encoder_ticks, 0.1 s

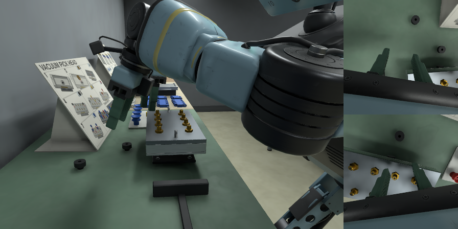R joints 116 28 -69 93 -97 102 37, 559 -116 136, 13 8 -99, 44 -90 -2, 48. L joints 119 23 -73 87 -108 92 47, 622 87 155, 37 -9 -92, -24 -97 1, 48. Torso joints 376. Base. Camera 541 596 309, -8 -96 -28, -100 8 0
3370,2361,1260,3101,946,3207,2465,48,3407,2310,1222,3033,823,3097,2582,48,376,0,0,2048

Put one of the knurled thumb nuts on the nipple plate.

3403,2271,1190,2908,965,3197,2400,48,3405,2317,1221,2990,824,3081,2531,48,376,0,0,2048
